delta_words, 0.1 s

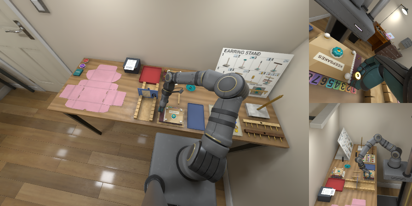R 58 668 347, 0 100 0, -50 0 -86, 29, tips 13 18 105, 18 61 105, 3 59 105. Base. Head 9 60. Camera 709, 0 86 50, 100 0 0

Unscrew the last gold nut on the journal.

R right 1 cw 19 close 1t500500500i500500500m500501500 B500500500
